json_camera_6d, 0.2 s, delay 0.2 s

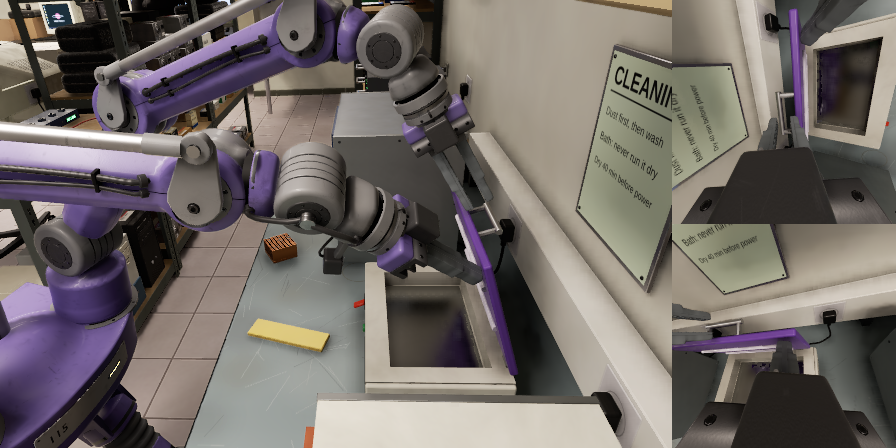R 165 60 568, 80 40 46, -3 78 -62, 0. L 193 -38 642, 54 75 38, -84 45 31, 18. Camera 595, -4 -87 -49
{"right": {"position": [0.165, 0.060, 0.568], "rotation": [0.605, -0.482, -0.634, -0.033, 0.780, -0.624], "gripper": 0.000}, "left": {"position": [0.193, -0.038, 0.642], "rotation": [-0.059, 0.488, -0.871, -0.841, 0.446, 0.307], "gripper": 0.018}}

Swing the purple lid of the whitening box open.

{"right": {"position": [0.214, 0.052, 0.562], "rotation": [0.479, -0.539, -0.693, -0.032, 0.778, -0.627], "gripper": 0.000}, "left": {"position": [0.142, -0.061, 0.655], "rotation": [-0.059, 0.488, -0.871, -0.841, 0.446, 0.307], "gripper": 0.058}}
